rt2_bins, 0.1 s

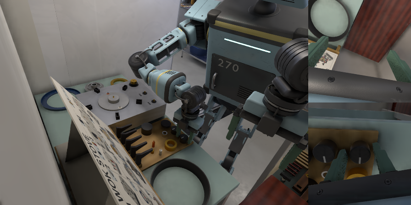R 365 -56 830, 1 1 -100, -3 100 1, 48. L 520 192 1098, 0 0 -100, 0 100 0, 110. Base. Camera 912 192 1426, -64 -50 -59, -66 75 8

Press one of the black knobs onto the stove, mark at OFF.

0 128 128 128 128 128 128 144 128 128 128 128 128 128 0 128 128 128
